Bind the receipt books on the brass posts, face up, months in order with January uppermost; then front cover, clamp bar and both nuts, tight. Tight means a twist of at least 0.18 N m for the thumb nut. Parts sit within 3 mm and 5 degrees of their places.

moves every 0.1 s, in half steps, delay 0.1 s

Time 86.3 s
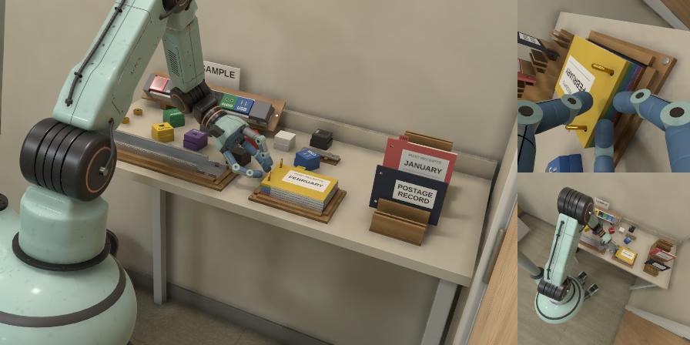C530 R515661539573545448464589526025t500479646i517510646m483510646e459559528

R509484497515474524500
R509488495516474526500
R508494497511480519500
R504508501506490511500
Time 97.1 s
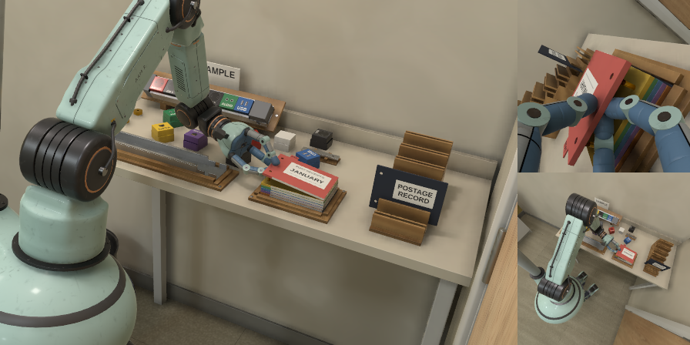C530 R519659537576524439478597511005t500484646i507505645m494504645e462568534

R501502502501500502500t500498499i502502499m496503500
R497502503512494511500i502502500m495504501
R494500502526488519500t500495500i506504500m489508501
R492496501528484526500t500495501i507503502m487509502
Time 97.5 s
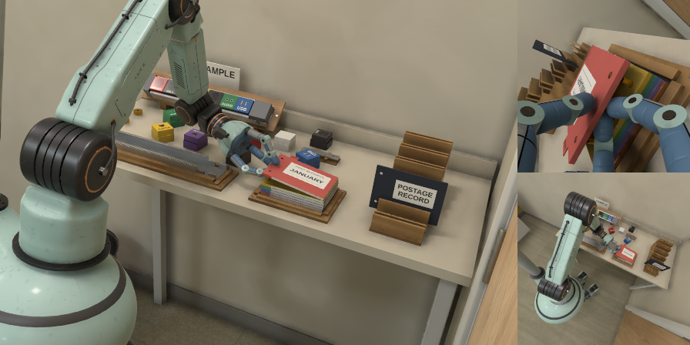C530 R519660537576532444473595517011t500482645i509507644m491505644e461566533

R490494501524482532500i509504502m486509502
R490494501519482536500m488508502
R492496501516482535500m490508502
R496504499511488519500m497503501
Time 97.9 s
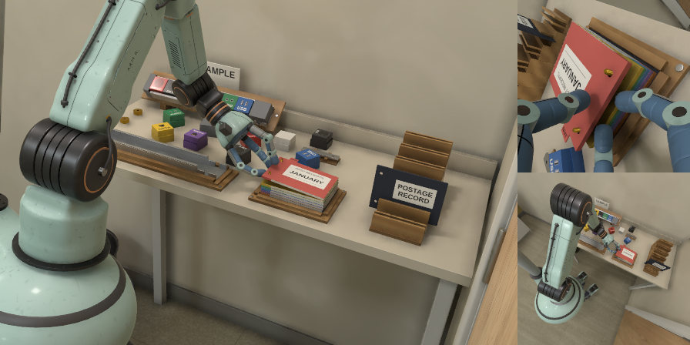C530 R517659538572558461449581527031t500478646i518511646m477514646e458552520

R498512501i501500500m503498500
R500512500501500502500m505496500
R501508497i501500500m505497500
R500506500m503498500
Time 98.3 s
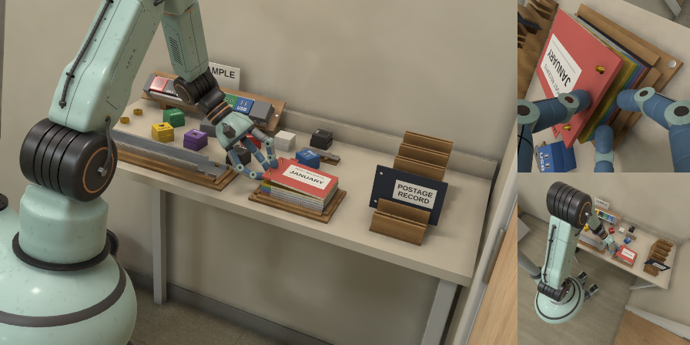C530 R516662538569563466443577528031t500477647i519511646m478513647e458548516

R499506504
R500504506
hold
hold
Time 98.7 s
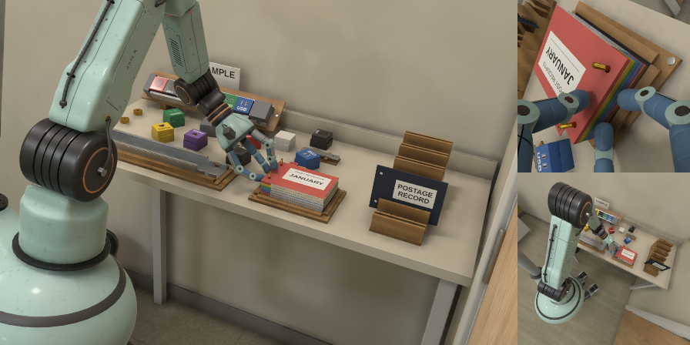C530 R516663539569563466443577528030t500477647i520511646m480512646e459549517

hold
R496476501504504499500t500505500i496498500m504497500
R494450502507506495500
R498434501514512493500t500502500i499499500m501499500
R511432496521518488500t500506497i492495496m508495496
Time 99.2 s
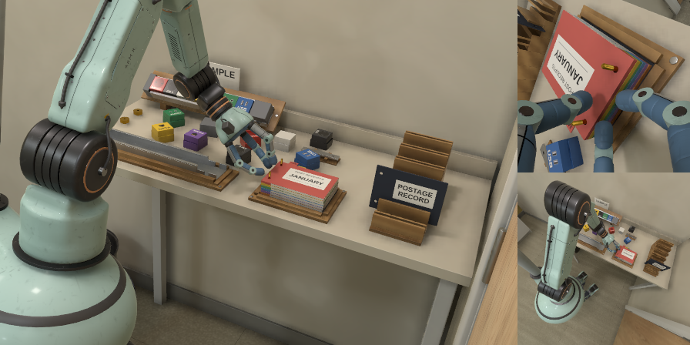C530 R516657539569563466445577531023t500481647i517510646m483510647e457546514

R538446487532528482500t500501500i499500500m501500500
R560466479541536479500t500505498i493496497m507496497
R573482472546540475500t500509496i489494494m511494494
R577486471548540474500t500498501i502501501m498501501
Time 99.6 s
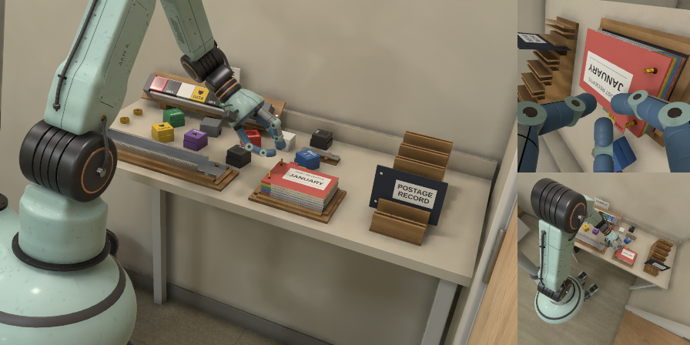C530 R523646536570563466463572558015t500484645i513508645m487508645e456541506

R575488471546540475500i506503504
R575488471546540475500
R577490471548540474500m496502502
R577490471548540474500
